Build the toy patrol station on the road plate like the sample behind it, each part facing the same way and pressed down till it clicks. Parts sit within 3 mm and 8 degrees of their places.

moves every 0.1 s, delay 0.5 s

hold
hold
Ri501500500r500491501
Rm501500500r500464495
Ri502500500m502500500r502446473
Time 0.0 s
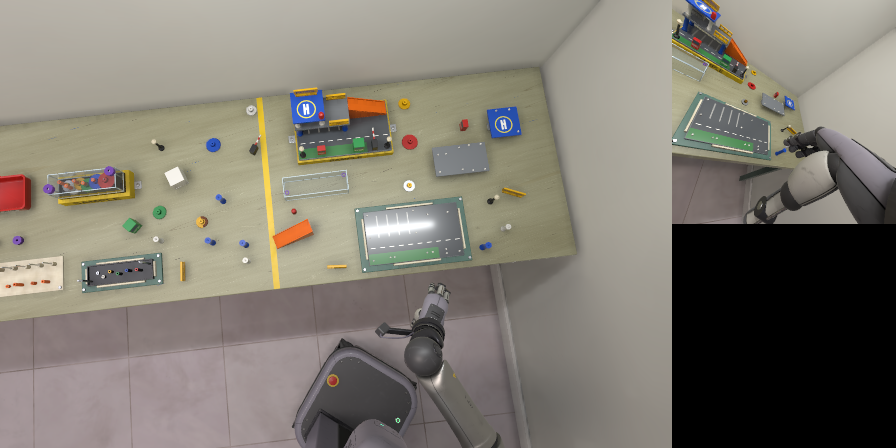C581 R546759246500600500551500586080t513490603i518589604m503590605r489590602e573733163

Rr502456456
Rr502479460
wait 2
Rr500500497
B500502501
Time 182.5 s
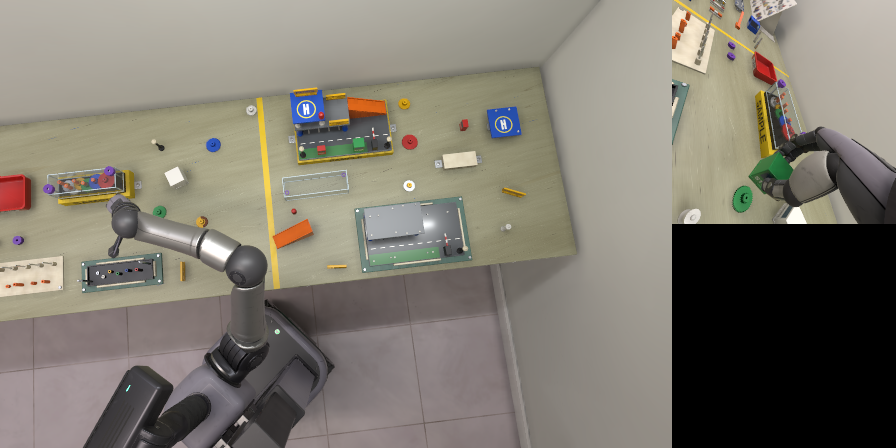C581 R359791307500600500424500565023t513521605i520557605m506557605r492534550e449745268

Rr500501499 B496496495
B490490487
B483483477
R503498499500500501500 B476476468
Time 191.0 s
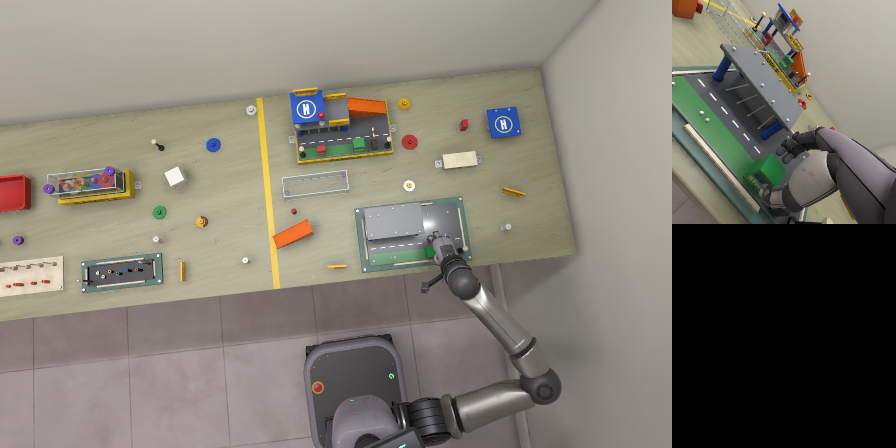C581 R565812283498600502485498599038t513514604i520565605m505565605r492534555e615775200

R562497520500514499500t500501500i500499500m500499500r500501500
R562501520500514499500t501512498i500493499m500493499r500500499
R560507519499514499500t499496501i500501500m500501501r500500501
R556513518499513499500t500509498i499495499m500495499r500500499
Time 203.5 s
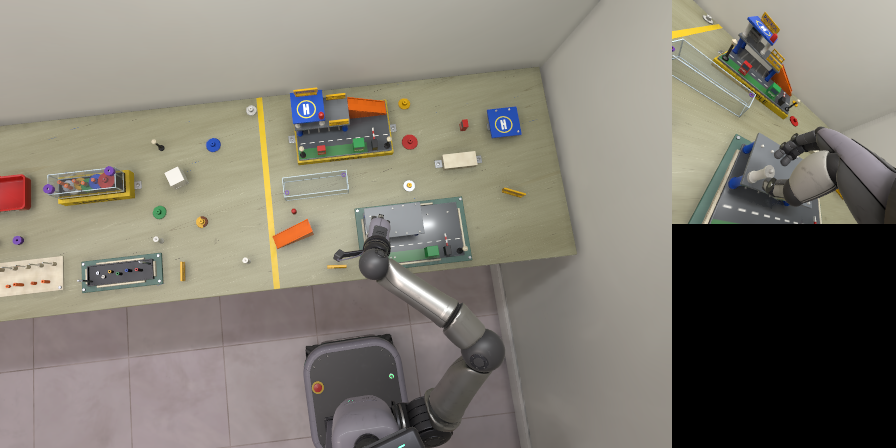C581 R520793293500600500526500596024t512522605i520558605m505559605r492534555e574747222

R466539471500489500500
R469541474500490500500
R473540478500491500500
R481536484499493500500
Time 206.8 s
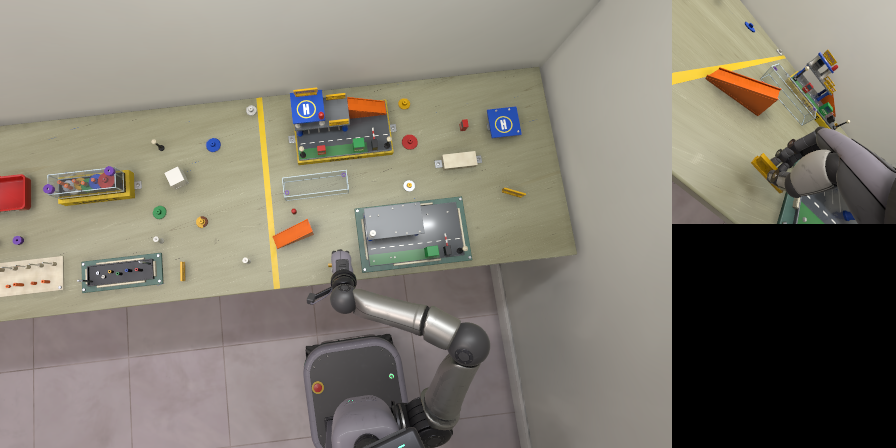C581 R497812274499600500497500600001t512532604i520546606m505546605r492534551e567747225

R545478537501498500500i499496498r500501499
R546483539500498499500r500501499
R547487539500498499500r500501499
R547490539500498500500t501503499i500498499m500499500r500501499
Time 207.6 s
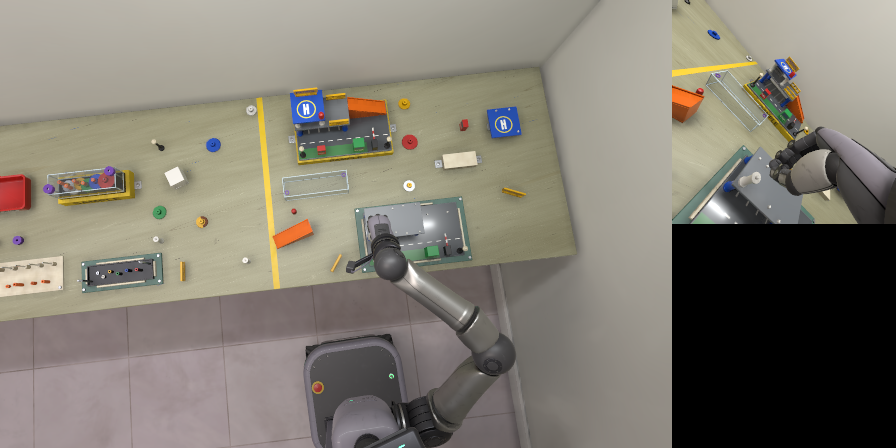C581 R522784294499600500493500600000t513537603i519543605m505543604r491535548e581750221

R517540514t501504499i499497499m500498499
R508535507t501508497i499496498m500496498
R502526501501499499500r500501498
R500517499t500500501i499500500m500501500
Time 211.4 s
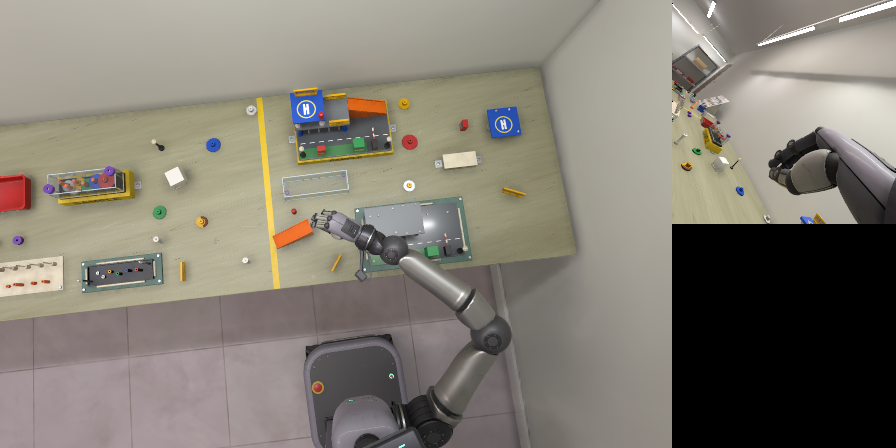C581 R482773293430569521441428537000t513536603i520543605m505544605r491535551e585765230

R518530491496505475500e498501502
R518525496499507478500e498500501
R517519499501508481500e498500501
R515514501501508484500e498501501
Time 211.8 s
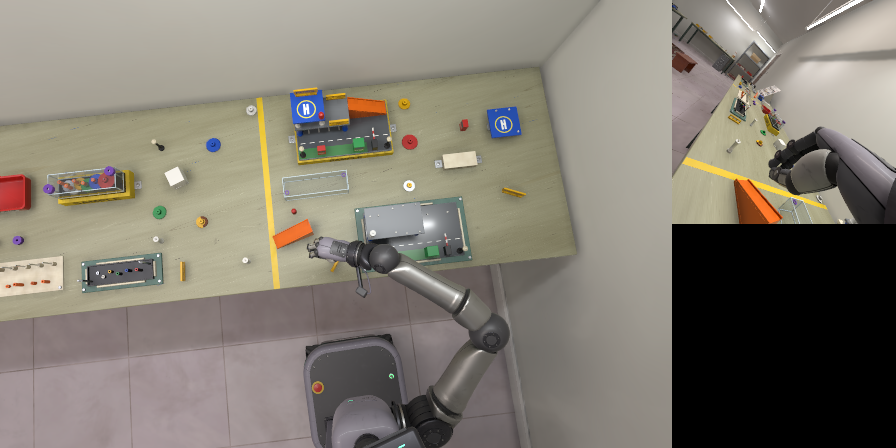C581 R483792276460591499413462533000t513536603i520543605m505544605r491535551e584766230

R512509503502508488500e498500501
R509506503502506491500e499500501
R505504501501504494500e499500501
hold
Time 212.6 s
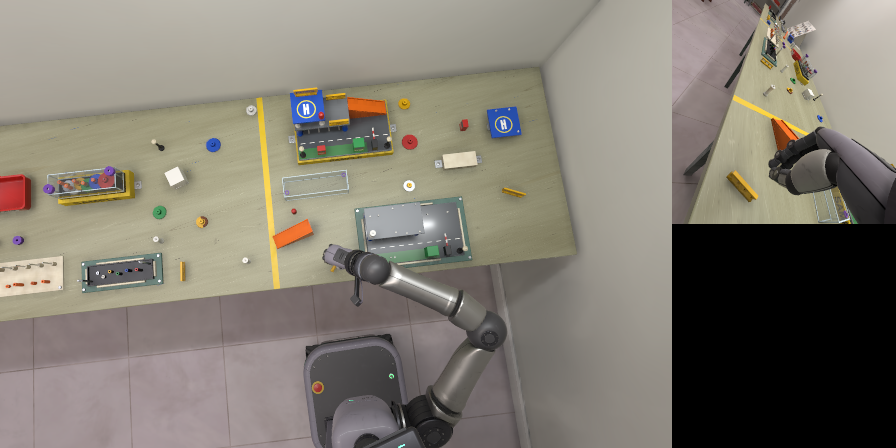C581 R495806275499600500412499548000t513536603i520543605m505544605r491535551e583766231

R499527500t500492501i500507501m500508501r500499503
R500527500t500487501i501512500m500512500r500499504
R500522499t500487501i500512500m500511500r500500504
R500515499
R499508499
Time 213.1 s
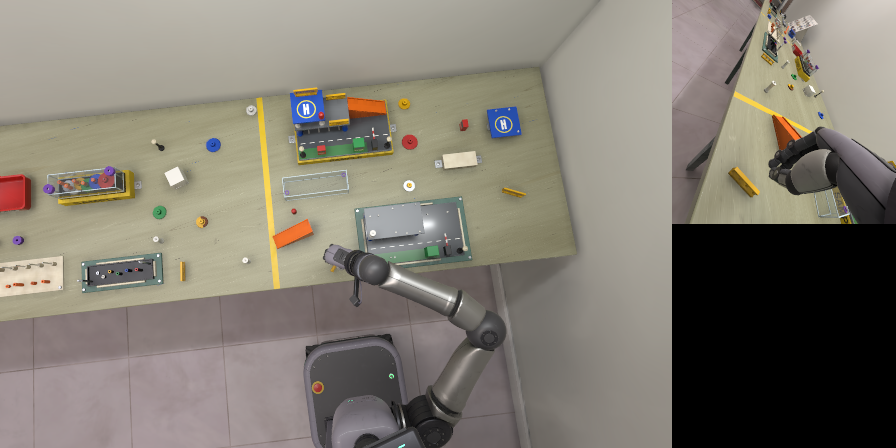C581 R495807275500600500412500548000t513536603i520543605m505544605r491535551e582767232

hold
R499500499501500500500
hold
hold
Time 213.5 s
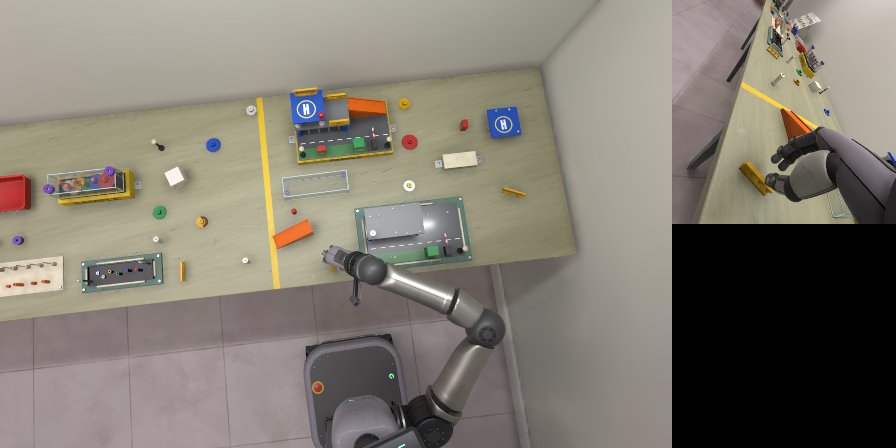C581 R495817275500600500412500548018t513524605i520555605m506555605r491534555e583770233

R499505500
R499510501t500505500i500496500m500496500
R499514501t500506500e501509503
R499513500t500506500i500495500m500496500e500508503
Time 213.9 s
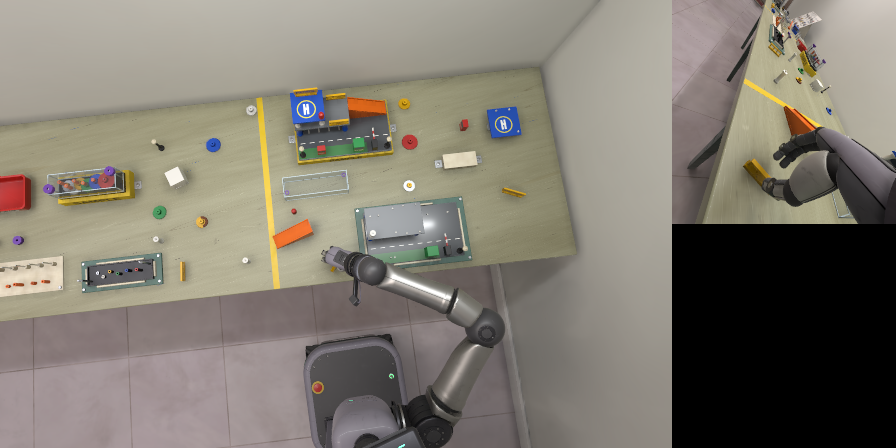C581 R495818275500600500412500548023t513521605i520557605m506557605r491534556e583770233

R499509499t500505500i500495500m500495500
Rt500505500i500495500
Rt500505500i500495500m500495500
Rt500505500i500495500m500495500
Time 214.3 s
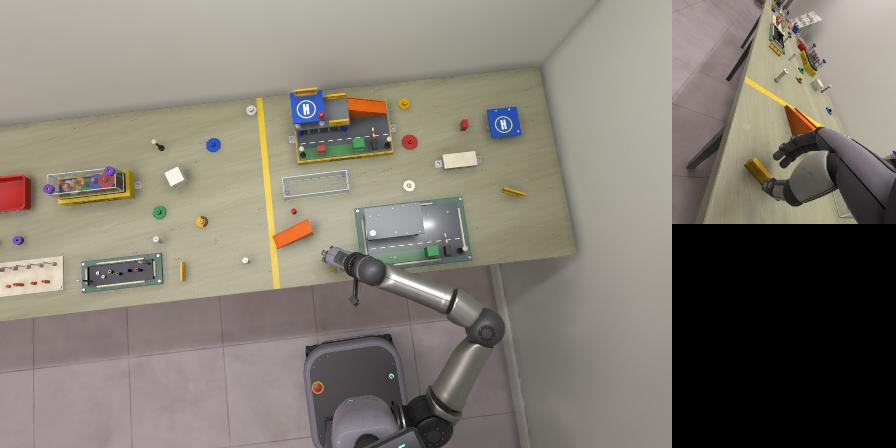C581 R495821275500600500412500548019t513523605i520555605m506555605r491534556e583771233

Rt500505500i500495500m500495500
Rt500502499i500498500m500499500
Rt501507498i499498499m499499499r500500499
R500498499t501511496i498496498m499497498r500500497
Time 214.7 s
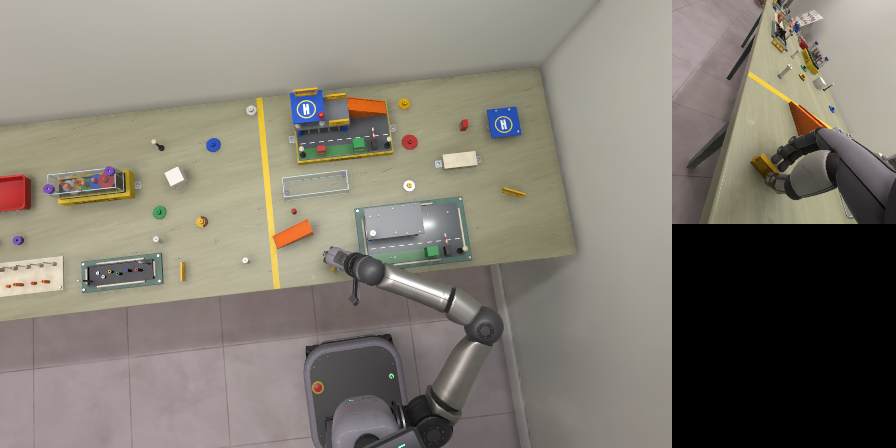C581 R495824275500600500412500548007t513530605i520549605m506550605r491534556e583772234

R500488500t501513495i498495497m499495497
R500475500
R502459502500502500500t501512496i499493498m500494497r500500498
R505448504500504500500r500500498
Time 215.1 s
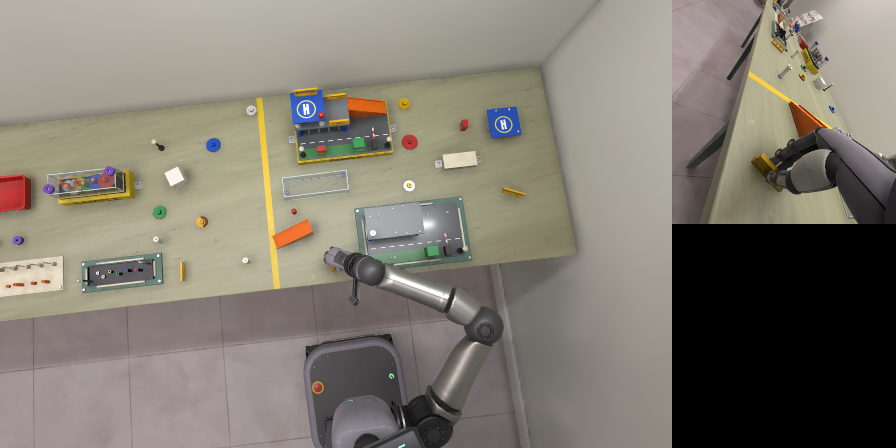C581 R495824275500600500412500548003t513531606i521546606m506547606r491534556e583772234

R511442508500506500500r500500498e502483491
R517442513500509500500e502485491
R525447519500513500500r500501498e504486490
R532453524500517500500e504486490
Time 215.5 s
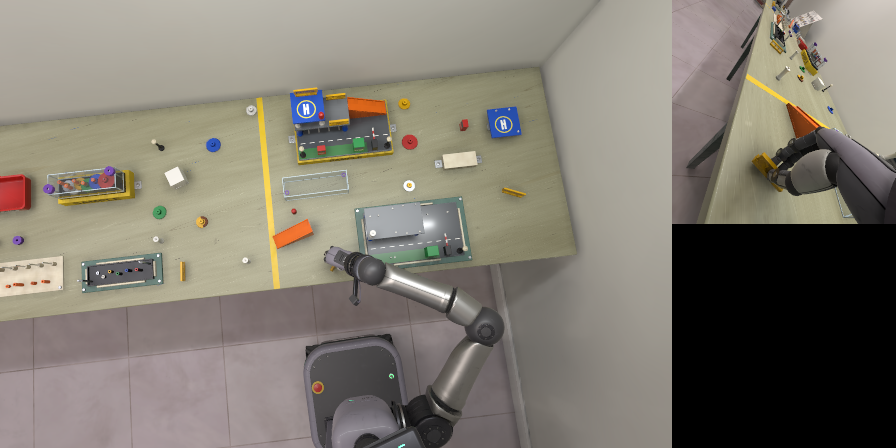C581 R495820276500600500412500548001t513533604i520547605m505547605r491534553e583771233

R538461529500521500500e505488490
R542469532500523500500r500501498e505491491
R545477535500525500500e504493493
R548483536500526500500e503495495
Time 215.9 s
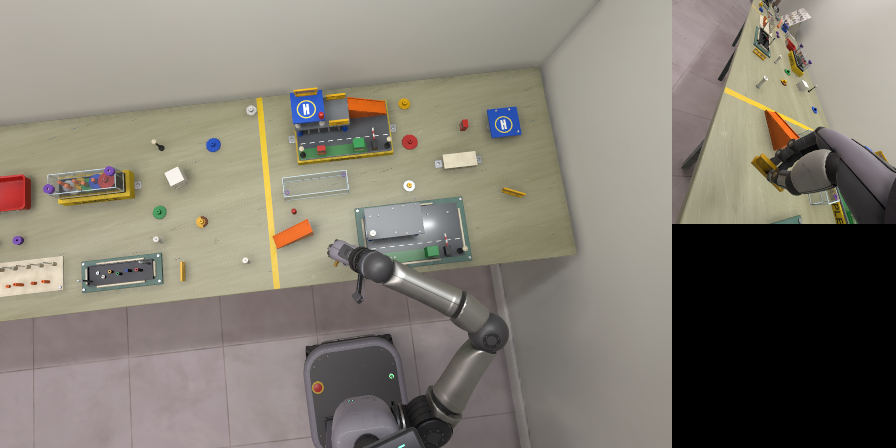C581 R500799279500600500417500556001t512533605i520546606m505547605r491534551e584763229

R549488537500526499500e501496497
R549491537501526499500e499497499
R548499537501526499500e498500502
R546510536501526499500
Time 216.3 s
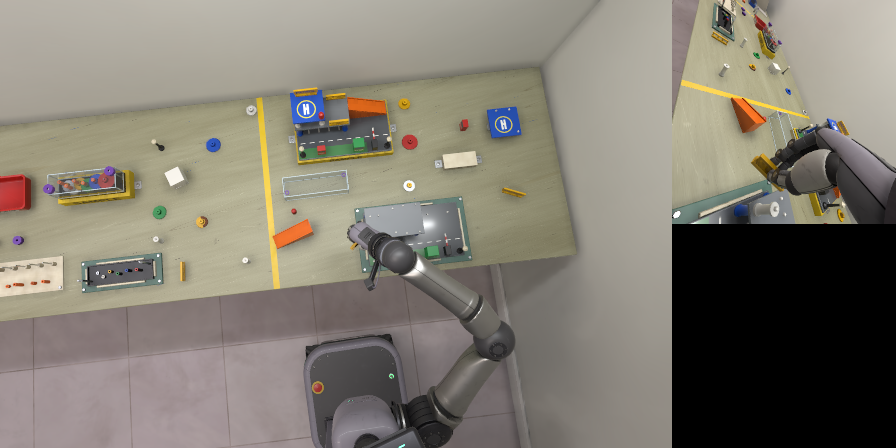C581 R512786288500600500431500572001t512533605i520546606m505547605r491535549e585760227

R539526530500522499500
R529537523500516499500
R517540513501510500500
R508536506501505500500
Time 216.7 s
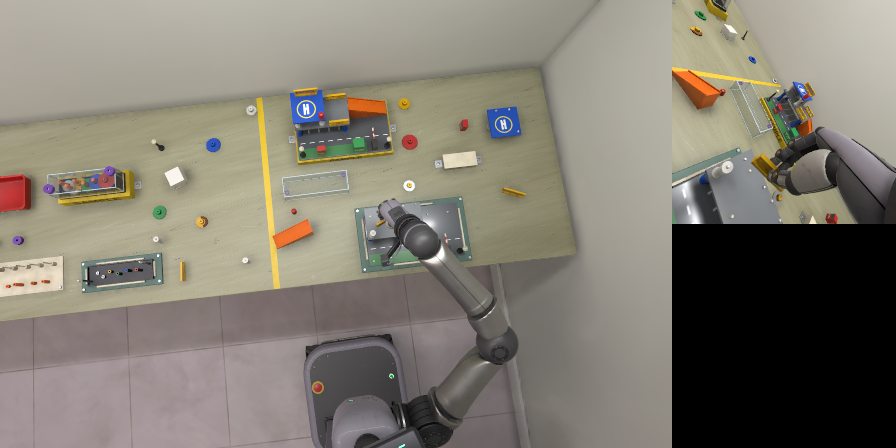C581 R530781302500600500458500591001t512533605i520546606m505547605r491536548e586759225

R502526501
R500517499
R499510499e504507501
R499506499
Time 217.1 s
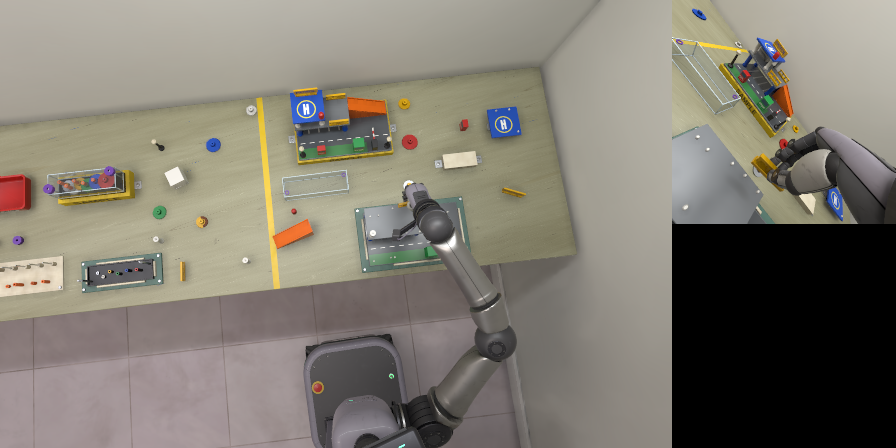C581 R545789313500600500484500599001t512533605i520546606m505547605r491536548e586761227

hold
hold
hold
R500499499501501501500
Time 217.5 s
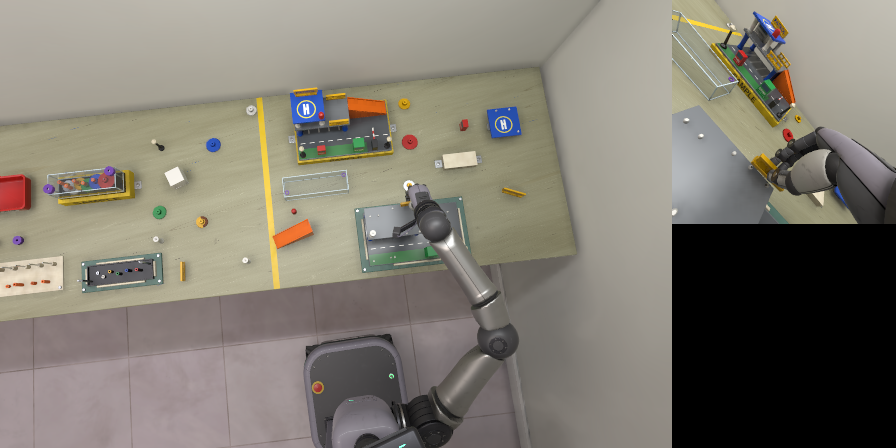C581 R547800315500600501489499599001t512533605i520546606m505547605r491536548e589765227

hold
R500499498502502502500
R499500498502502502500
R499500498502503502500
R499501498502502502500
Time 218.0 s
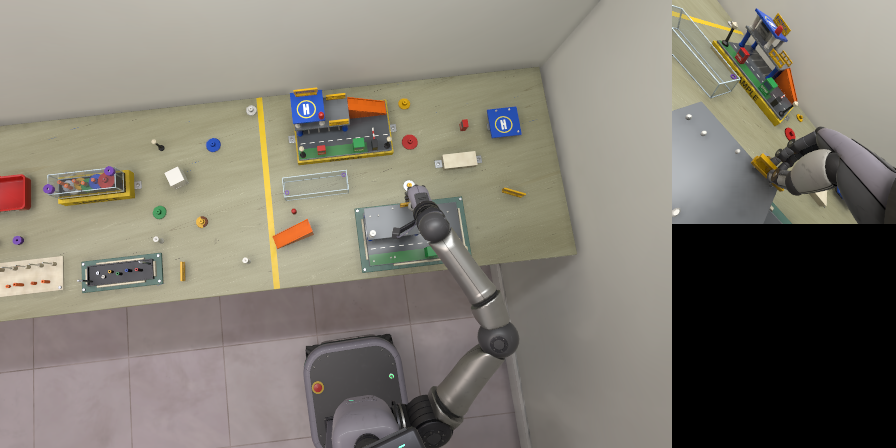C581 R547801315500600501489499599001t512533605i520546606m505547605r491536548e589766227

R499501499
R500502499
R500503499
R499505499
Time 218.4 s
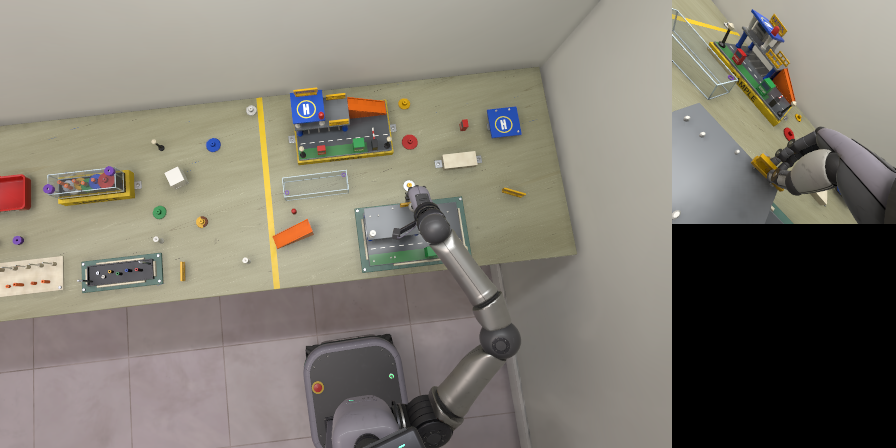C581 R547802314498600503491497600001t512533605i520546606m505547605r491536548e590766226

R499505499
hold
hold
hold
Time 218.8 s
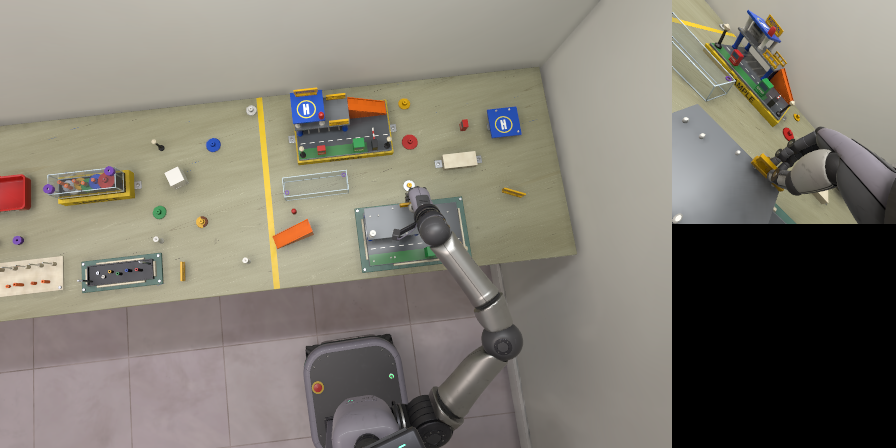C581 R547802314496600504492495600001t512533605i520546606m505547605r491536548e591766226

R499502499t503520491i497489495m499491496
R500504500t505530484i496484492m499486493
R500507500t505531482i496483491m499485492
R501510500
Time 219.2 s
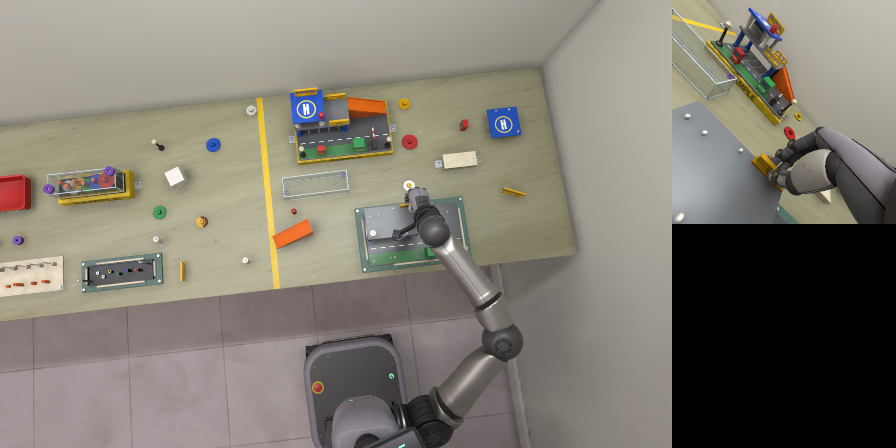C581 R547804314496600504492495600001t512533605i520546606m505547605r491536548e592766226

R500513500t505531482i494484492
R501515500t505531483r500500499
R500514500
R501515501
hold
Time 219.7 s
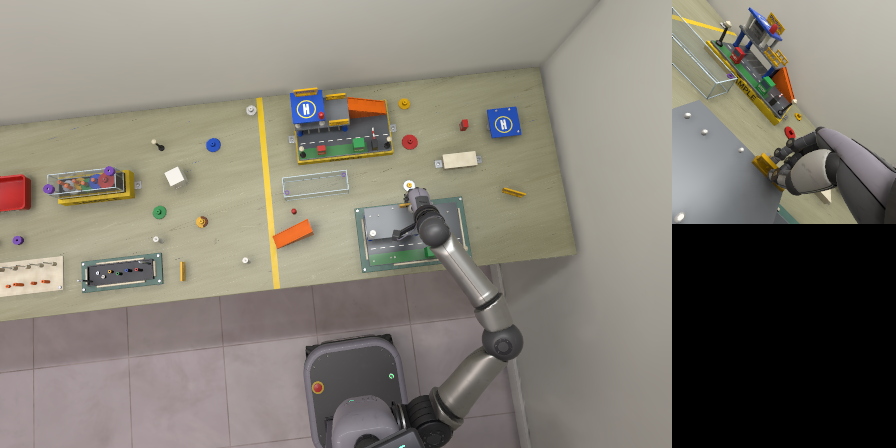C581 R547805314496600505492495600000t513534604i522545605m504546605r491536548e592767226

hold
R500510501
R500505500
R499502500
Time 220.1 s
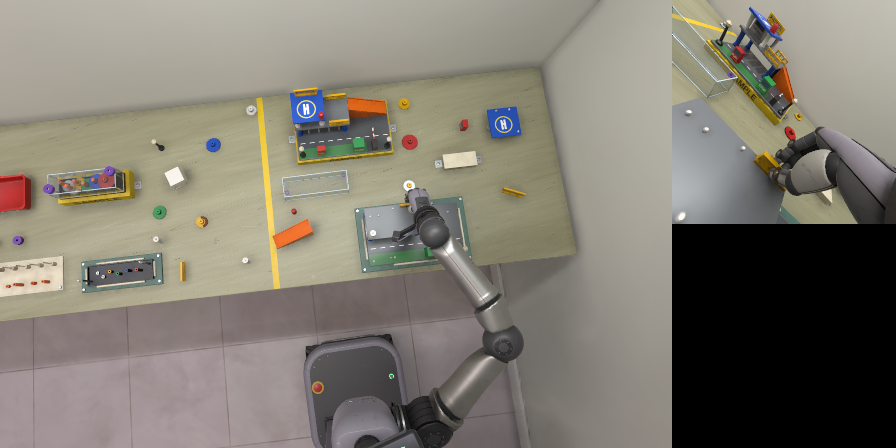C581 R547805314496600506492493599000t513535604i519545605m504546604r491536547e592767226

R499499500t503524488i498489495m500490495
Rt501509497i499496499m500496499
Rt500499500i500501500m500501500
R500499499t500498500i500502500m500502500
Rt500498500i500503500m500503500
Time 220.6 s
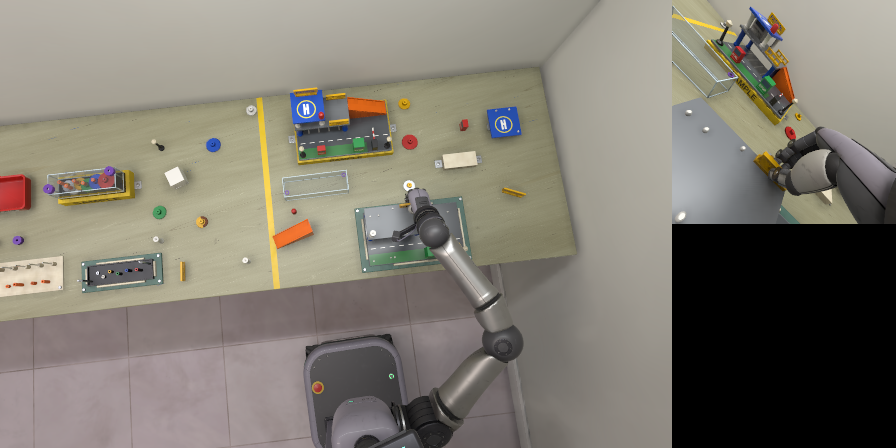C581 R547805314496600506492494600000t513535604i519545605m504546604r491536547e592767226

Rt500497500i500504500m500504500
Rt500492500i500507500m501507500r500499504
Rm501505501r500498505
Rr500498506
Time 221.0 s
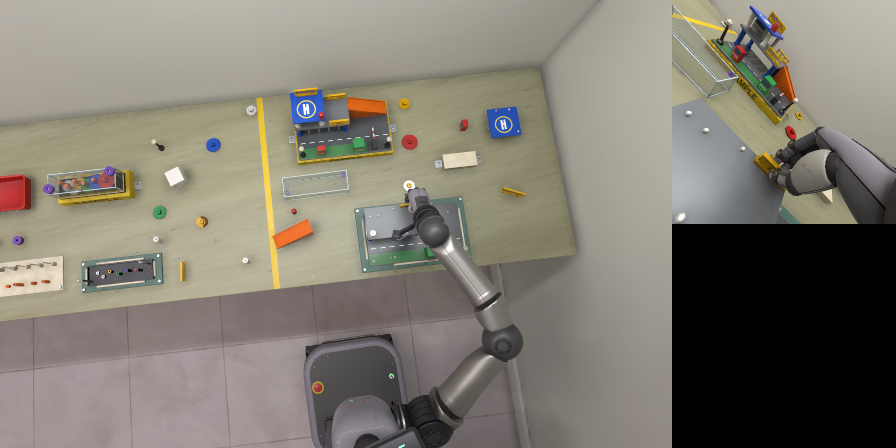C581 R547805314496600505492495600001t512532604i519546605m504547604r491536547e592767226

Rr500499505
R499497499r500500504
R499489500
R499479501499500499500
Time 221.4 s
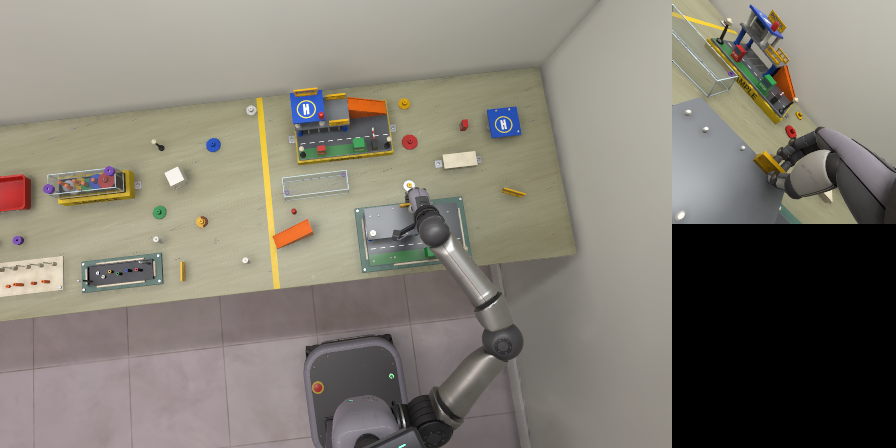C581 R547805314496600504492495600009t512529604i519550605m504551604r491536547e592767226

R500474506497499497500
R501474510496497496500
R500483508
hold
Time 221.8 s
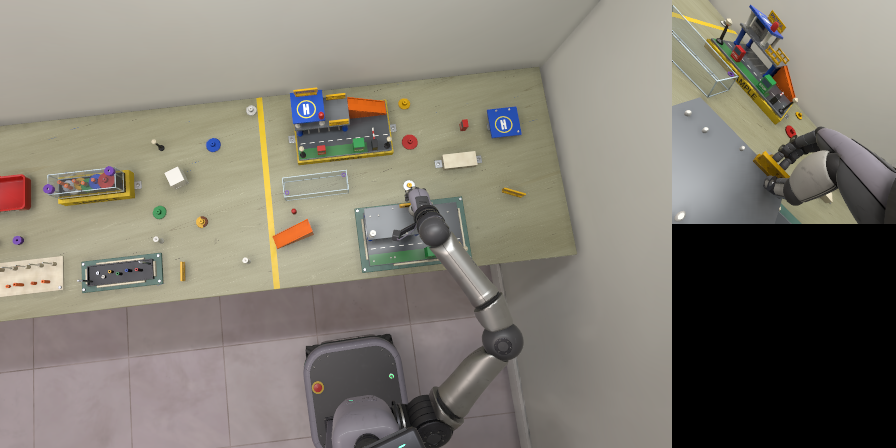C581 R547805314496600504492495600017t512524604i519554605m505554605r491534554e592766226

R500497500
R500498499500500499500
hold
R499499500
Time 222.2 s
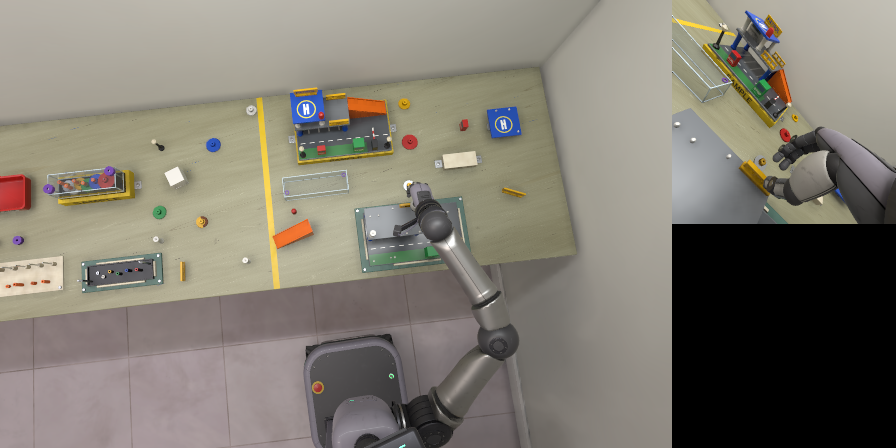C581 R548797316499600501491499600018t512524604i519554605m505554605r491534555e587764227

hold
hold
hold
B502504501
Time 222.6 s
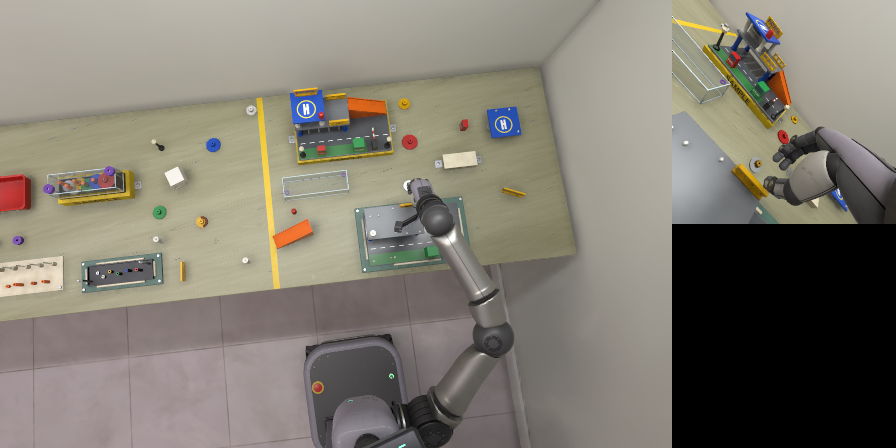C581 R548795317500600500490500599018t512524604i519554605m505554605r491534555e585763228

B506509503
B510516506
R497500500 B514522509
B518529511
B521534512
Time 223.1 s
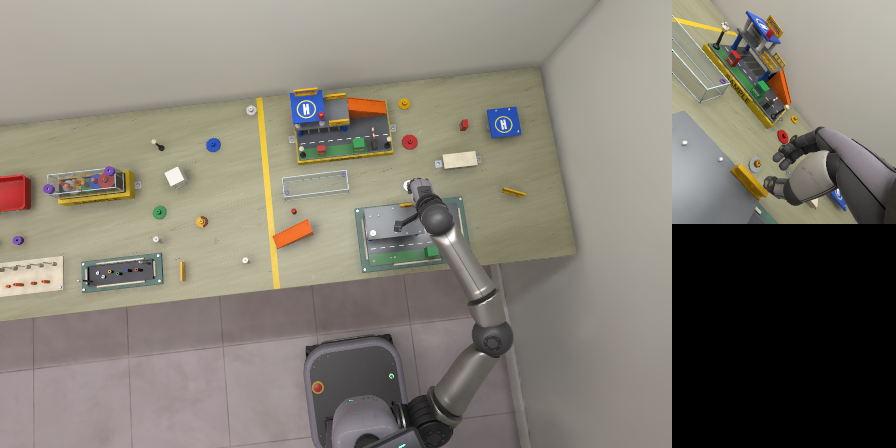C581 R548795318500600500490500599018t512524604i519554605m505554605r491534555e584763229

B524539514
B527544516
B530549518
B532552519
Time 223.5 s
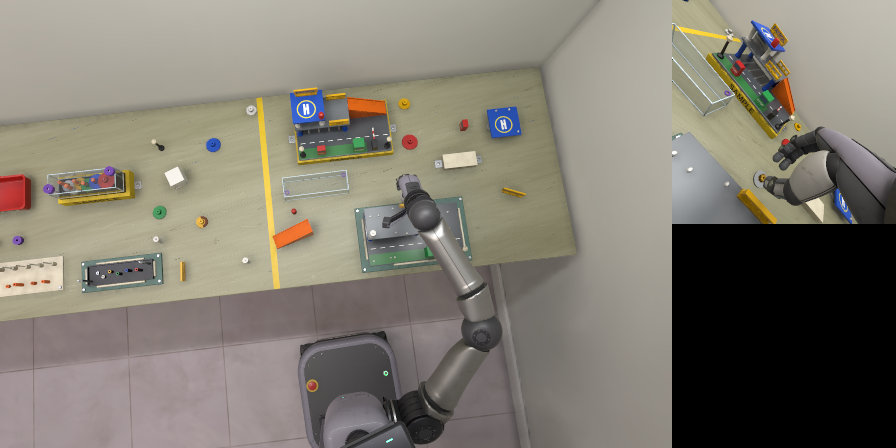C581 R538795321500600500488500599018t512524604i519554605m505554605r491534555e577763233

B533555520
B534557521
B536559522
B537560522
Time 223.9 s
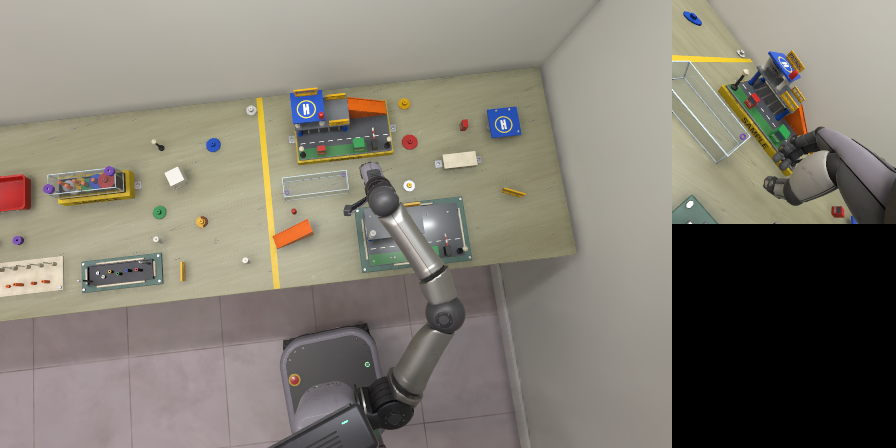C581 R513795329500600500484500599018t512524604i519554605m505554605r491534555e555763243

B536560522
B536559522
B535558521
B534556520
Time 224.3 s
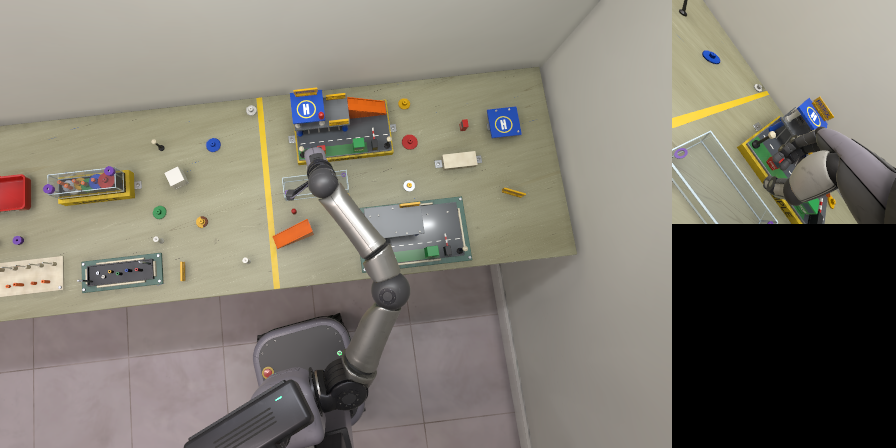C581 R470796341501600500477500597018t512524604i519554605m505554605r491534555e514763259

B532554520
B530550519
B528546517
B526541515
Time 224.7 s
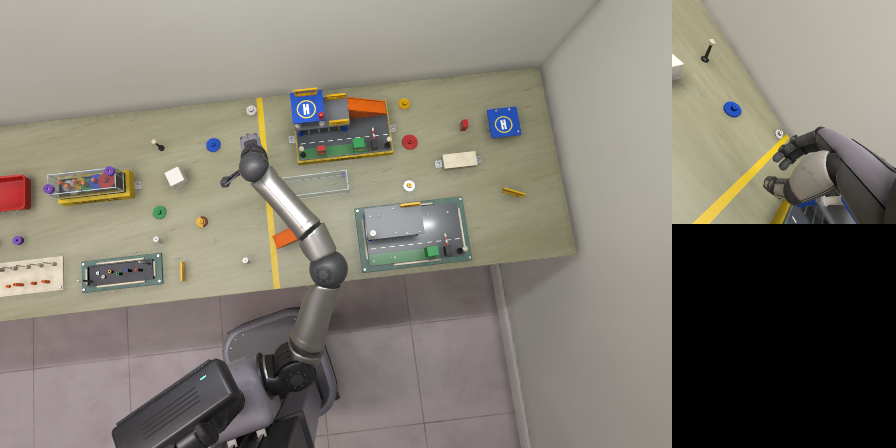C581 R429796349501600500470500595018t512524604i519554605m505554605r491534555e478763270

B523536513
B519531511
B515525509
B511518507
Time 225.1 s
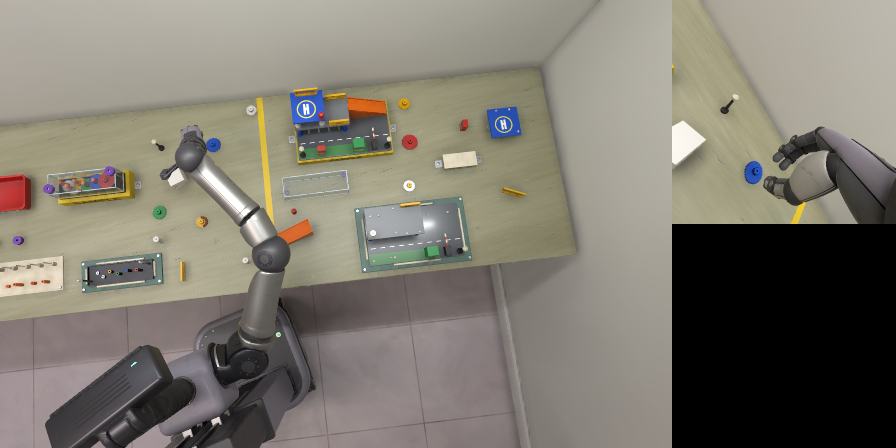C581 R392796354501600500465500594018t512524604i519554605m505554605r491534555e447763278

B508512505
B504506502
hold
hold
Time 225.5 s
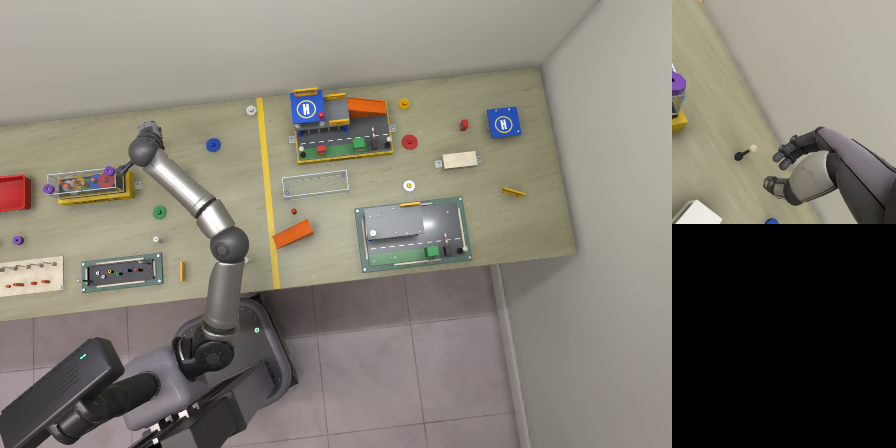C581 R370796356501600500461500592018t512524604i519554605m505554605r491534555e431763281

hold
hold
hold
hold
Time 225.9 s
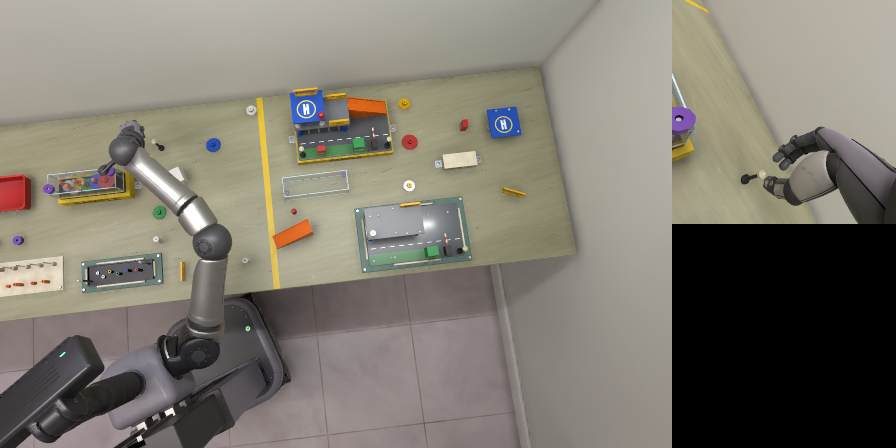C581 R360796357501600500460500592018t512524604i519554605m505554605r491534555e423763283

R501507508500496500500t500498500i500502500m500503500
R503515517500493500500t500495500i500506500m500506500
R503523520500492500500t500495500
R503525516500493500500
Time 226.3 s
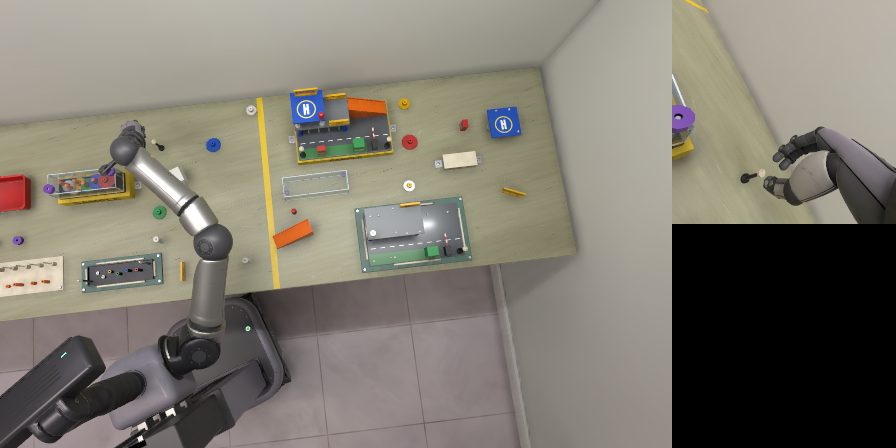C581 R361796357500600500460500592018t512524604i519554605m505554605r491534555e423763283

R502521509
R501515503
R500508500
hold
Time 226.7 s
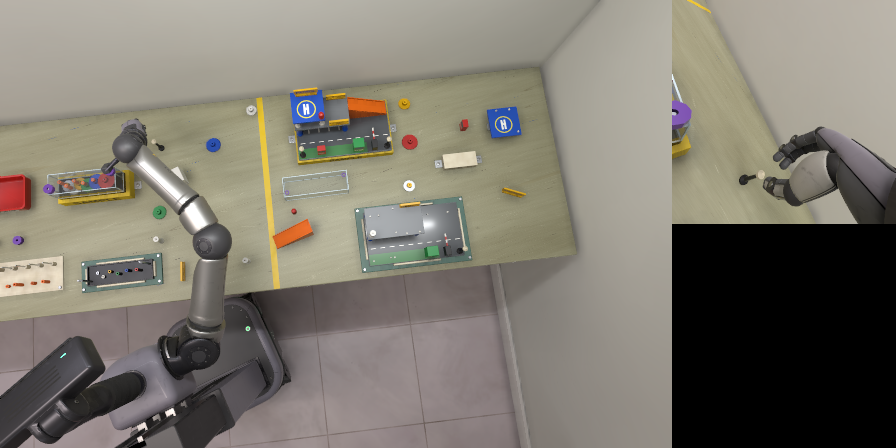C581 R361799360500600500455500589024t512521604i519558605m505558605r491534555e421766285

hold
hold
R500506499
R500513498501500501500t500504500i500497500m500496500
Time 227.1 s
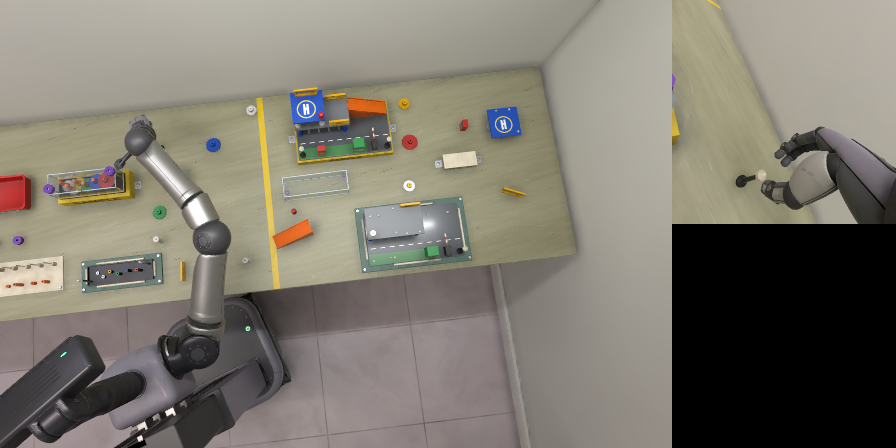C581 R362806364500600500451500587028t512519604i519560605m505560605r491534555e421769286

R500517498t500505500i500496500m500495500
R499516498
R499510499t500504500i500496500m500495500
Rt500503500i500496500m500495500
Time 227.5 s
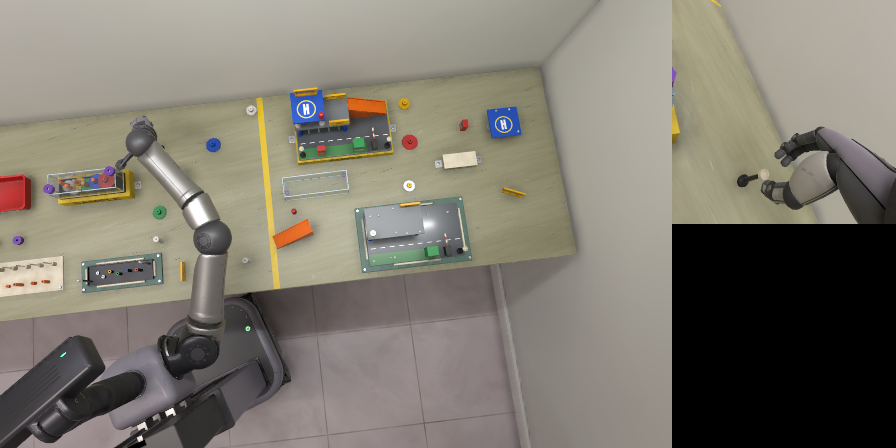C581 R362807364500600500451500587028t512519604i519560605m505560605r491534555e421770286

R500501499t500503500i500496500m500495500
Rt500504500i500496500m500495500
Ri500496500m500495500
Rt500504500i500496500m500495500
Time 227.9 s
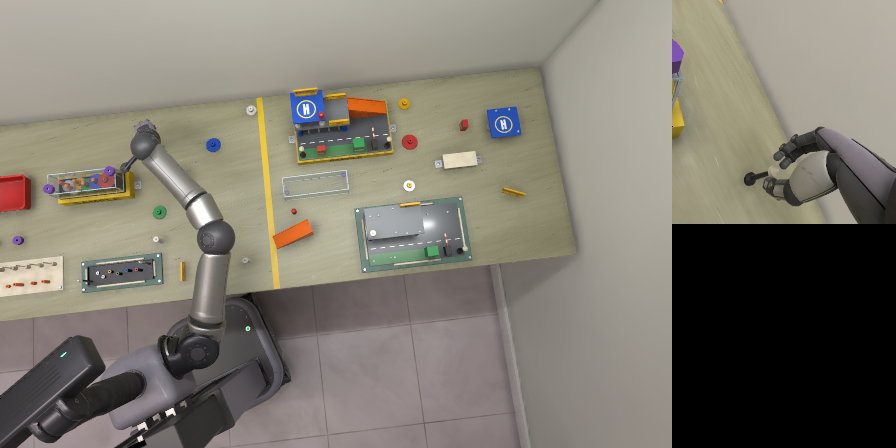C581 R362813364499600501451499587019t512524604i519556605m505555605r491534555e422771286

Rt500499500i500496500m500500499
Ri500495500
Ri500495500
R500497499t500503500i500500499m500499500
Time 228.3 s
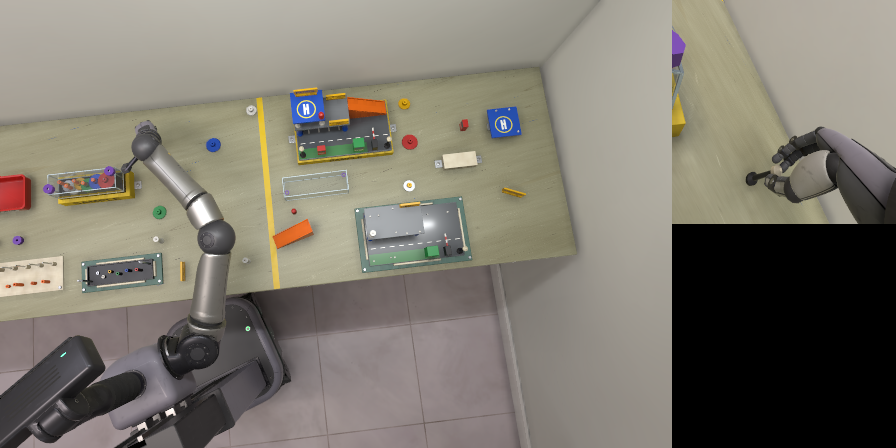C581 R362814364499600501451499587010t513527604i519551605m505549606r491534555e423771286

R500488498t501509498i500499499m500497499r500500499
R501475496i500500499r500500497
R504460491500502500500t501507498i499498499e503488495
R507450486500504500500i499497499m500496499e506483492
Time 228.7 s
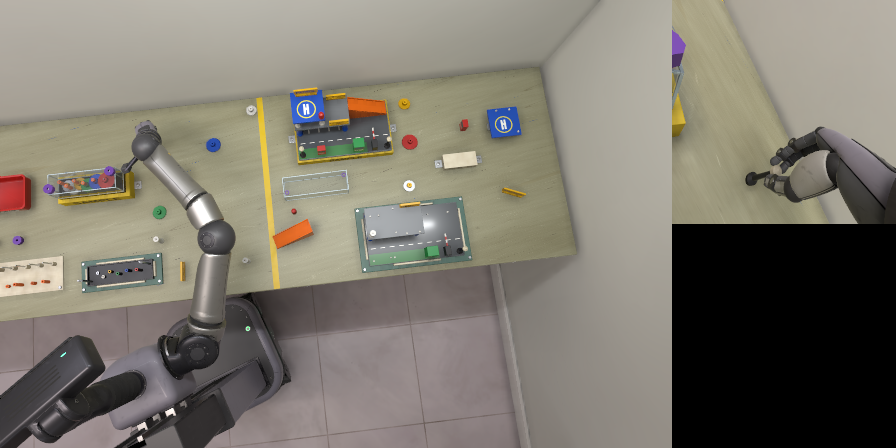C581 R362814364499600501451499587010t512526605i520547606m505549605r491534555e423771286

R510444481500505500500t500507498i499496499r500500498e508479490
R510444480500506500500r500500498e508478488
R509452481500505500500m500496498r500500498
R507462485500504500500r500500498
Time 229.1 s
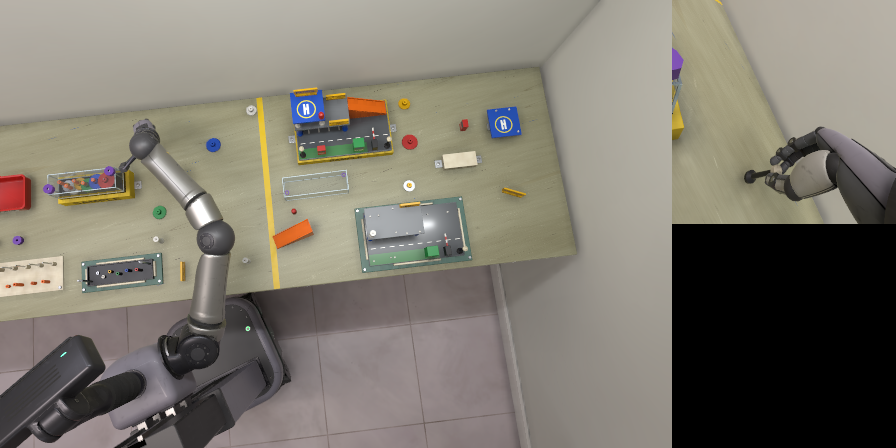C581 R362809363500600501451499587008t513528604i520548605m505549605r491534553e423770286

R505477491
R502489495r500501498
R500497498
hold
